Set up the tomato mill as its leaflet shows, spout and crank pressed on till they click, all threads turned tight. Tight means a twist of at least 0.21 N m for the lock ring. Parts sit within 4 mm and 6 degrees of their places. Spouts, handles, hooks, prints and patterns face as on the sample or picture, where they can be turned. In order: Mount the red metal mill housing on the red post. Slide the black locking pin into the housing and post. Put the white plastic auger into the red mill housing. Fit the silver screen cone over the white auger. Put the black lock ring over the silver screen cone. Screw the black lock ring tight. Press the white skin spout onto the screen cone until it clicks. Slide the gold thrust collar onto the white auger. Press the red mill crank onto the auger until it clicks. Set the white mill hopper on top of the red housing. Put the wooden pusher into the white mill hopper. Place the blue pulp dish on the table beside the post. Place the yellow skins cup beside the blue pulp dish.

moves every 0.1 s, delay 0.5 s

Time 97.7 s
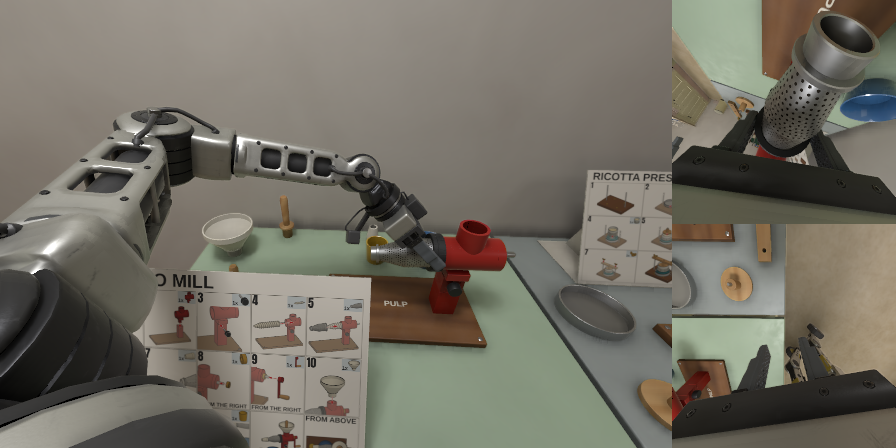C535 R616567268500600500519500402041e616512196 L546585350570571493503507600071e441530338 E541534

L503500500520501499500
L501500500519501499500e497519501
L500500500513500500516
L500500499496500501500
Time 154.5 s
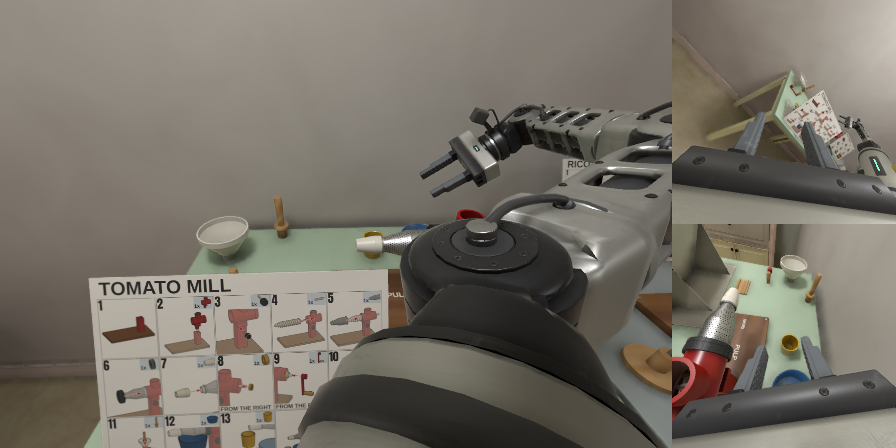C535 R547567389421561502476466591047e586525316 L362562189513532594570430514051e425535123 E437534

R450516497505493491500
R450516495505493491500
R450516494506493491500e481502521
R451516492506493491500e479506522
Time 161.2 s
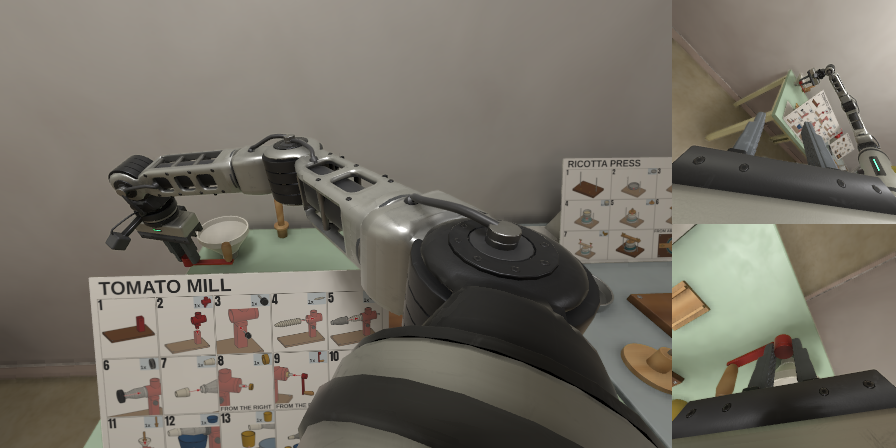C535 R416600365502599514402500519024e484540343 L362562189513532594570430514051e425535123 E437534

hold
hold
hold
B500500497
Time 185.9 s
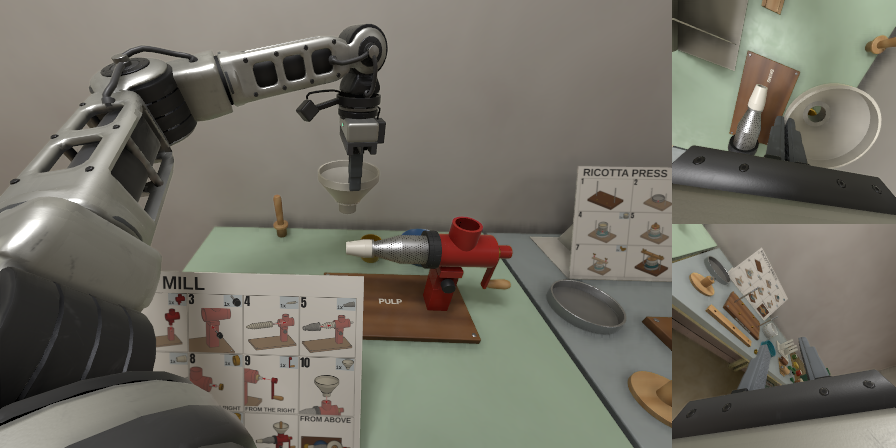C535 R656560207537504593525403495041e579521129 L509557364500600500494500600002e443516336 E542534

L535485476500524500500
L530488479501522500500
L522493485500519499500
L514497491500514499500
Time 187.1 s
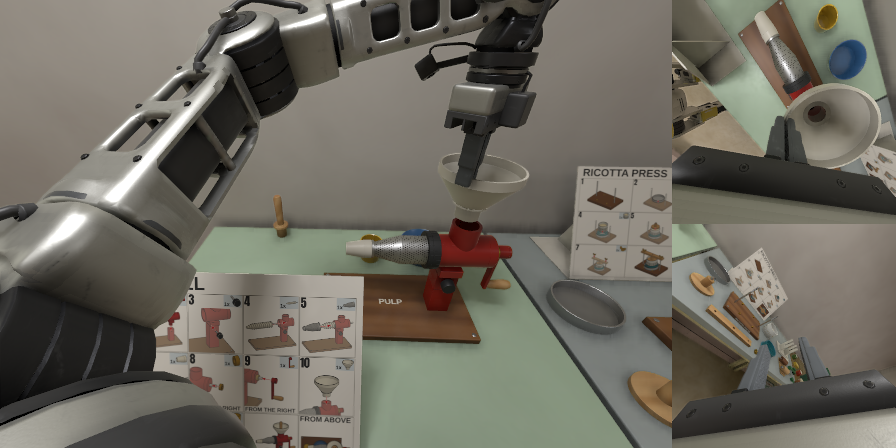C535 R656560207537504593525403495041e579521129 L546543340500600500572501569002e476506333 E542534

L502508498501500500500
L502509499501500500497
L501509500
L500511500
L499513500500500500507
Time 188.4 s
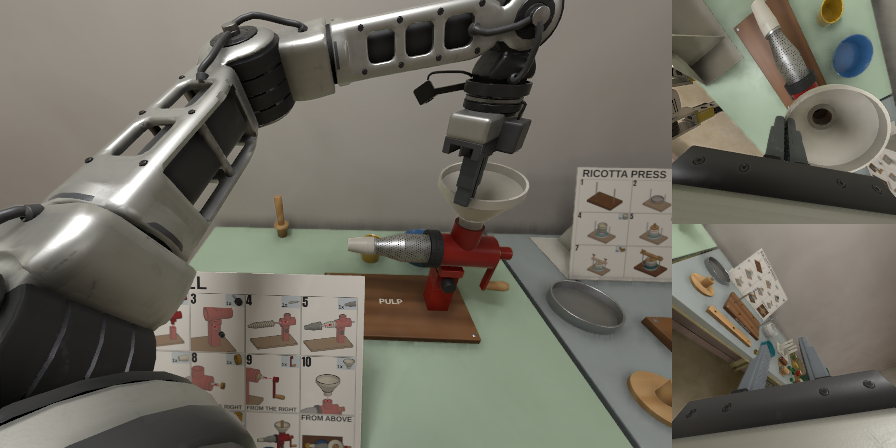C535 R656560207537504593525403494041e580521130 L546551339501600500573499569003e476510336 E542534

hold
L506510507501500500500
L506505507
L506500507
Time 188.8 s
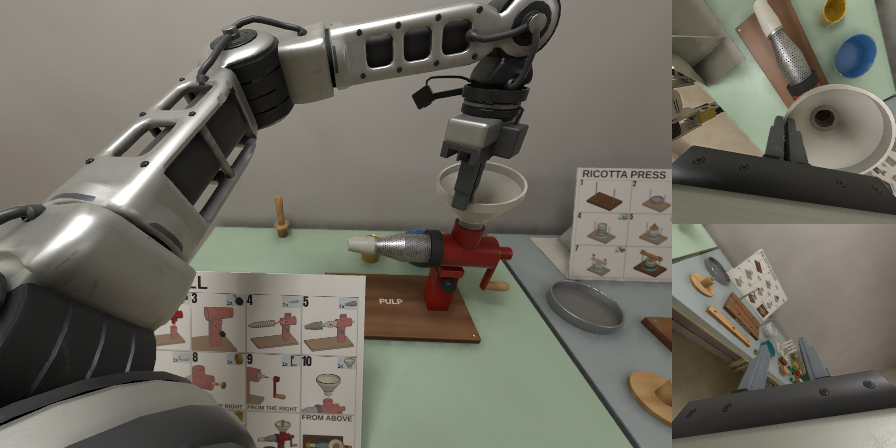C535 R656560207537504593524403494041e580521130 L546551339501600500573500568004e476510336 E542534

L505496506
L504493504
L502492502500500500507
L500492501
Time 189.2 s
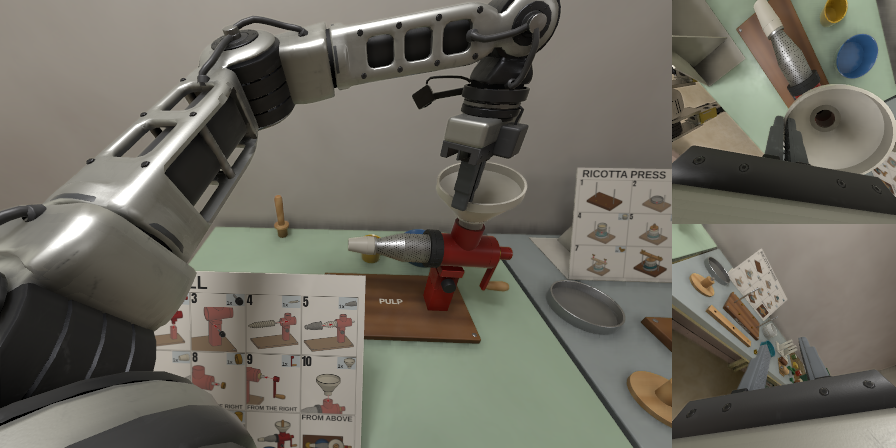C535 R656560207537504593524403494041e580521130 L546551339500600499573500568004e476510336 E542534

L500494501500500500507
L500496500
hold
hold
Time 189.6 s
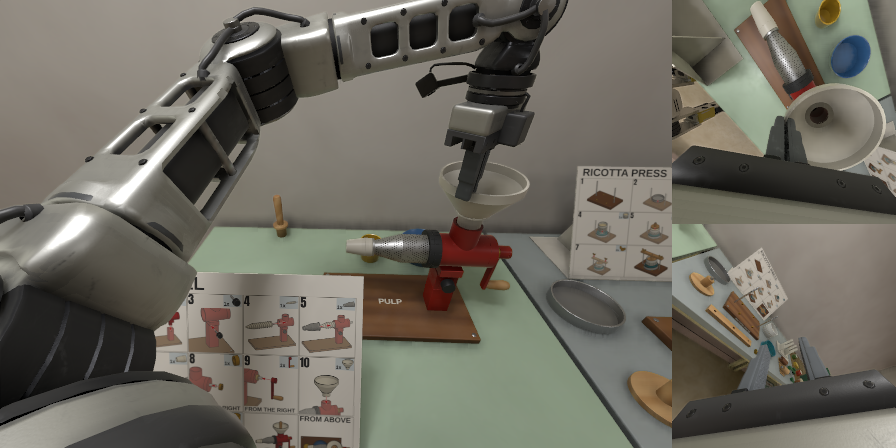C535 R656560207537504593525403495041e579521129 L547548340500600500573500569002e476508334 E542534

hold
L502498501497499502500
L503497503495499504500
L504498503494500505500
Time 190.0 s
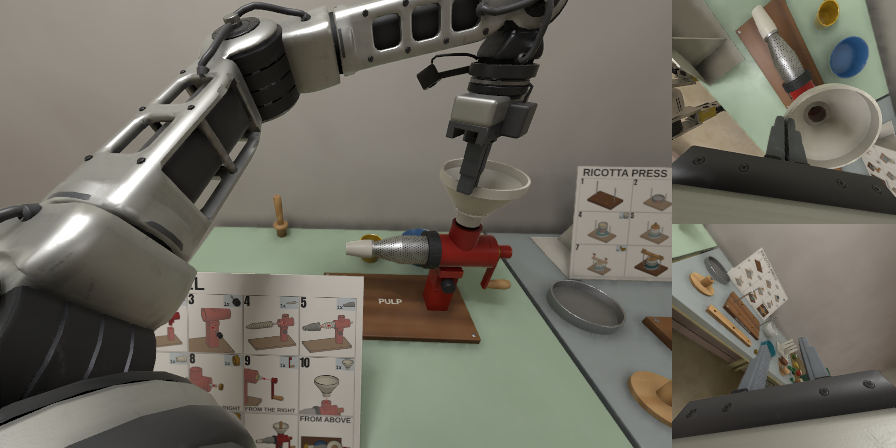C535 R656560207537504593525403495041e579521129 L547546340500600500573500569002e477507334 E542534

L503500503495500505500
L502501502
L501502501
L501502501
L500502501501500499500
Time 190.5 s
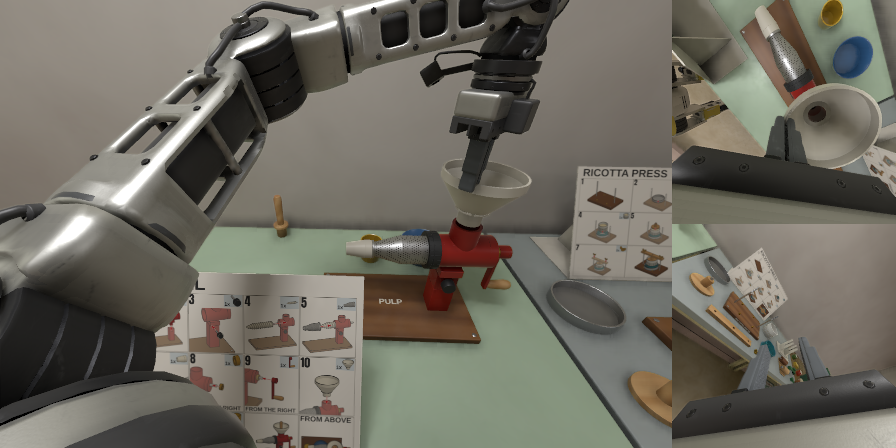C535 R656560207537504593525403495041e579521129 L548545341496600495572506569002e481508332 E542534

L500503499502500498500
L498504498503500497500
L497506497504500496500
L497507497504500496500
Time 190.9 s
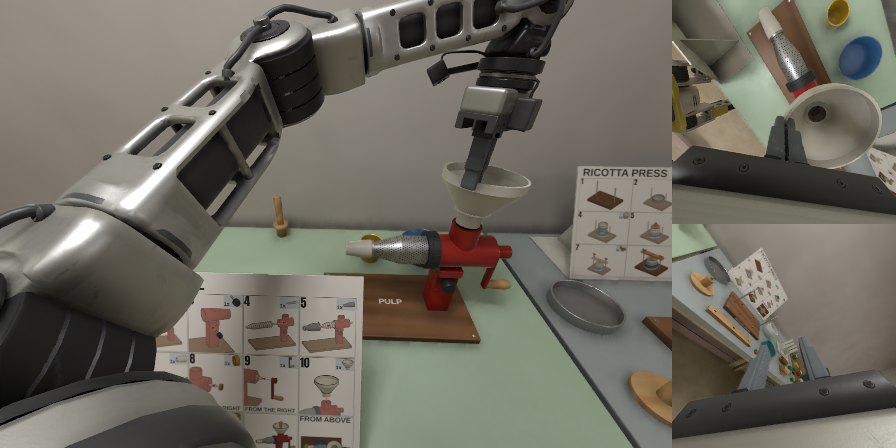C535 R656560207537504593525403495041e579521129 L548545341493599491572511569002e484508332 E542534

L498504498502500497500
L499501499
hold
hold
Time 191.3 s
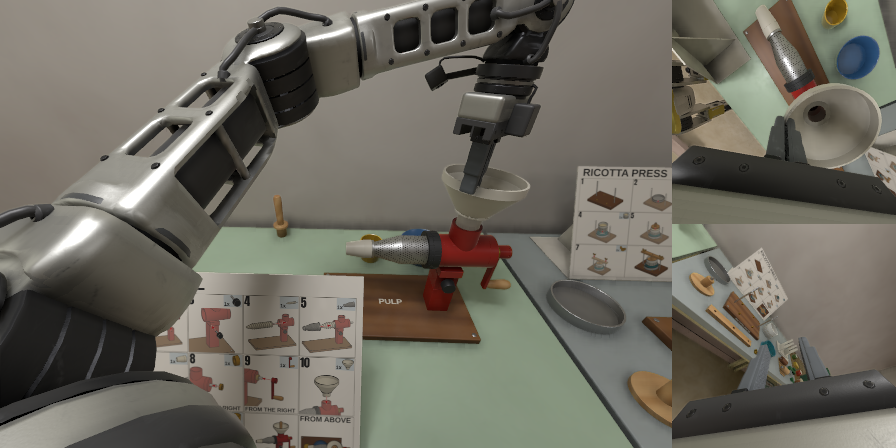C535 R656560207537504593525403495041e579521129 L548547341495600494572508569002e482508333 E542534

L499505499501500500500
L499509499502500499500
L499509500
L500507500
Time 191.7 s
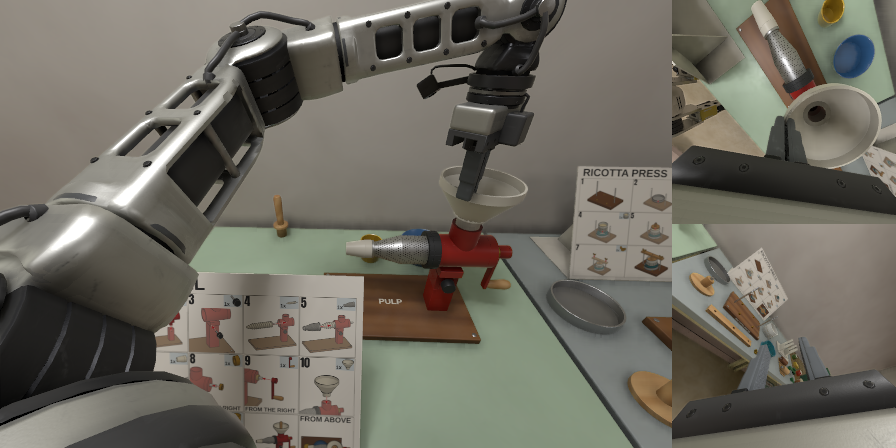C535 R656560207537504593525403495041e579521129 L547549340499600497572502569002e477509334 E542534

L500506500
L500505500
hold
L500501500
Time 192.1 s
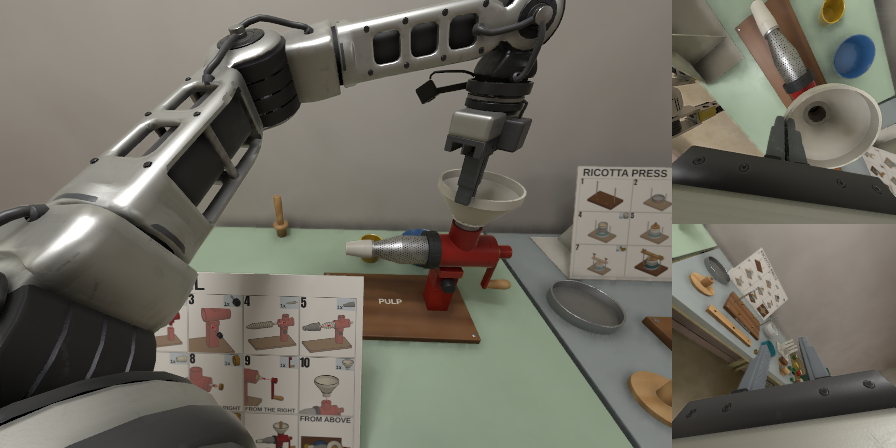C535 R656560207537504593525403495041e579521129 L547551340500600499572501569002e476510335 E542534

hold
hold
L500501500500500500518
hold
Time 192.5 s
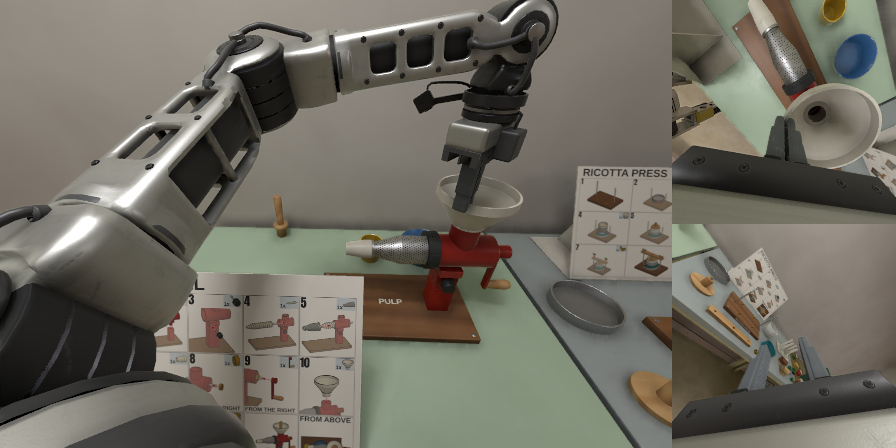C535 R656560207537504593525403495041e579521129 L547554340500600499572501569002e476511335 E542534

hold
hold
L500494500e500494498
L500484500
L499478501
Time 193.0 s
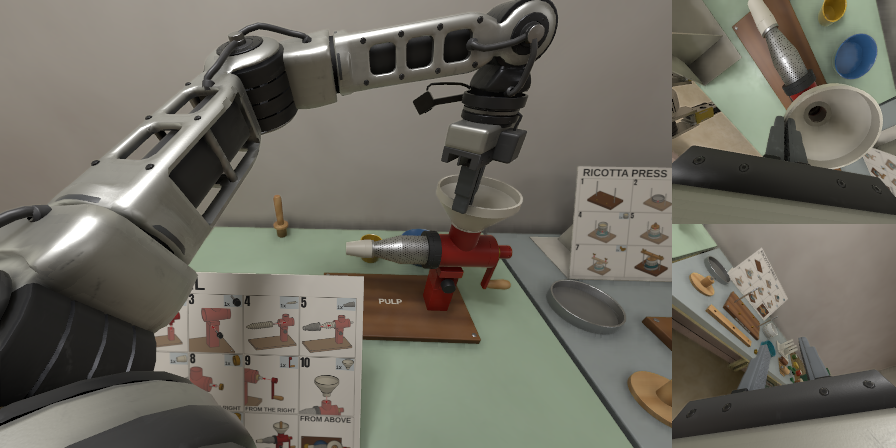C535 R656560207537504593525403495041e579521129 L547554340500600499572500569017e476511335 E542534

L497478503
L491485509501500501500
L482495519503500503500
L472504529504499504500
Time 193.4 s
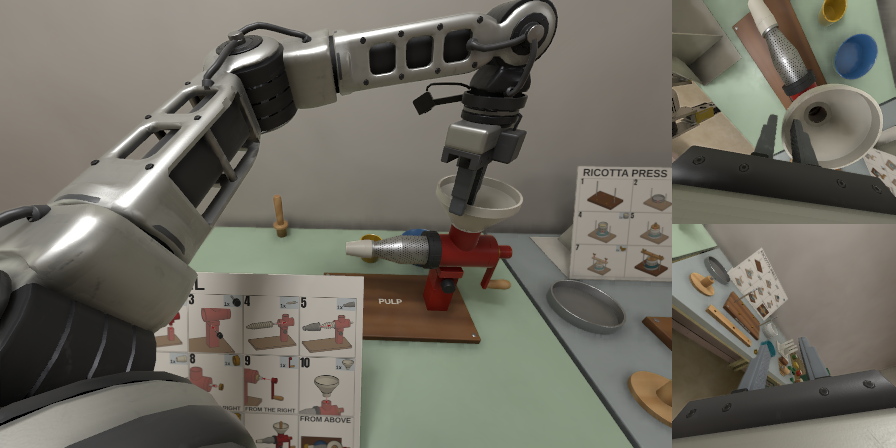C535 R656560207537504593525403495041e579521129 L547553340500600499572500569020e476510335 E542534

L466509535504499504500
L462513538505499505528
L461515538505499506500
L462517538505499506500e476506503
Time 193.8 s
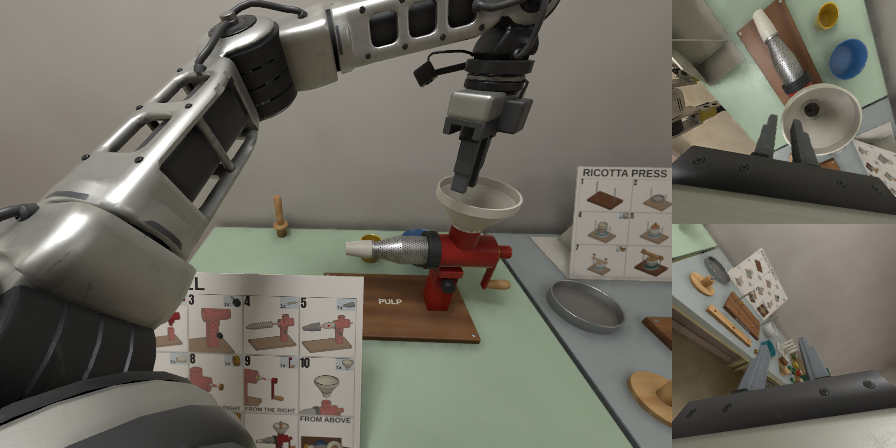C535 R656560207537504593525403495041e579521129 L545545342500600500572500569020e475507334 E542534

L462519538506499505500
L462520536506499505500
L462523535506498506500
L462523535506498506500
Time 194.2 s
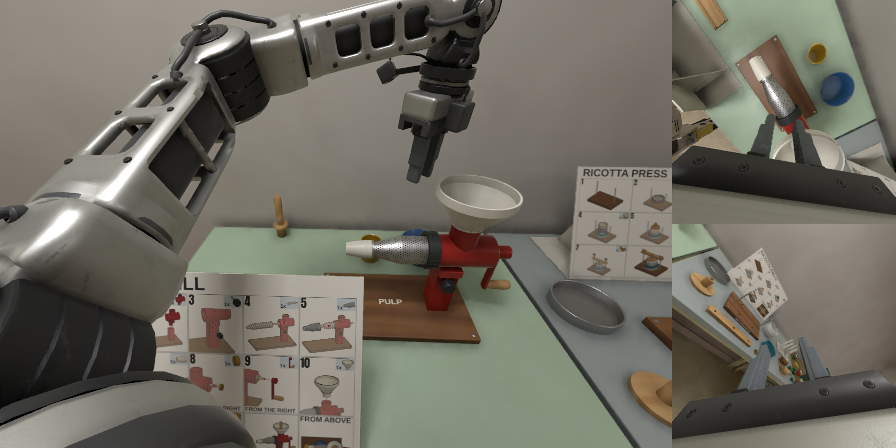C535 R656560207537504593525403495041e579521129 L531548356493600506571500570041e466509336 E542534

L462523535506499505500
L461523534505499505500
L460521533505499505500
L460520532505499505500
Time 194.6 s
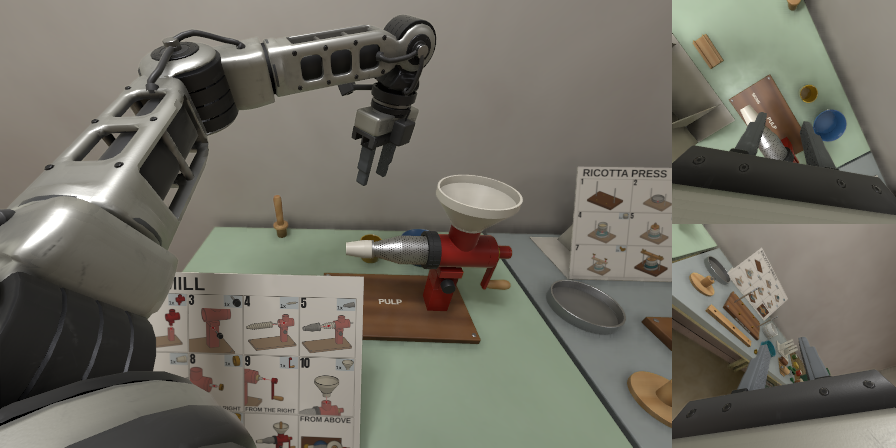C535 R656560207537504593525403495041e579521129 L513556372485598514570501571048e456513337 E542534

L459520532505499505500e486507498
L458520532505499505500
L459519532505499505500
L462519530505499504500
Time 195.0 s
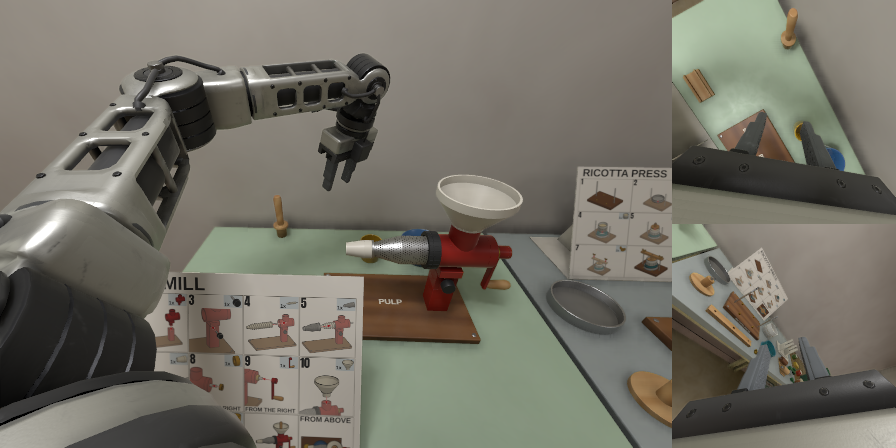C535 R656560207537504593525403495041e579521129 L496567388476595521568501573048e448519338 E542534

L466519526505499504500
L474518520504500503500
L484517513
L491512507
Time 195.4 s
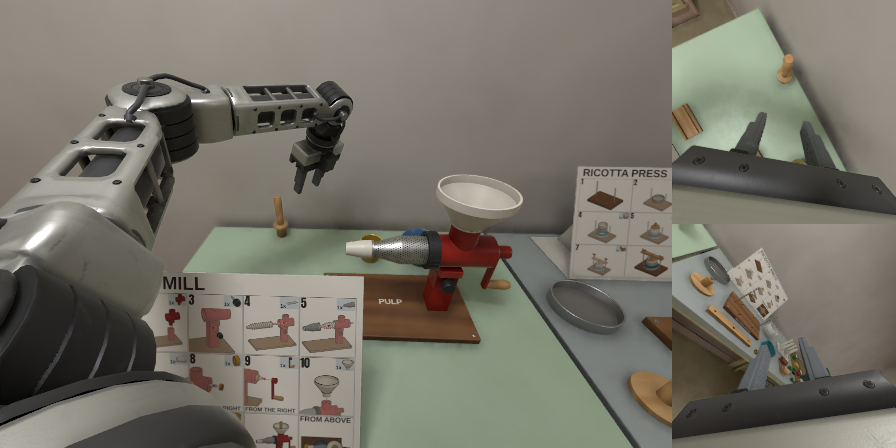C535 R656560207537504593525403495041e579521129 L477575402469591527567501574048e442522338 E542534

L496506503
L499503501
hold
hold
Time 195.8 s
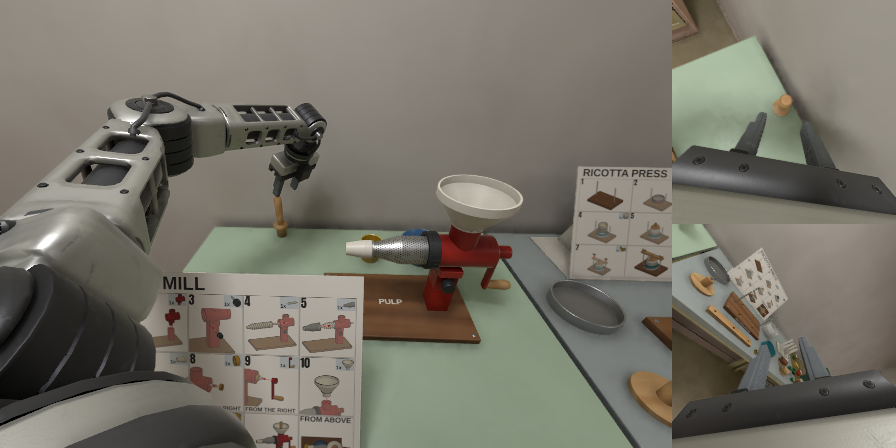C535 R656560207537504593525403495041e579521129 L463584413463587533566500575048e440527338 E542534

hold
L497507503
L494515506
L492519508500499501500
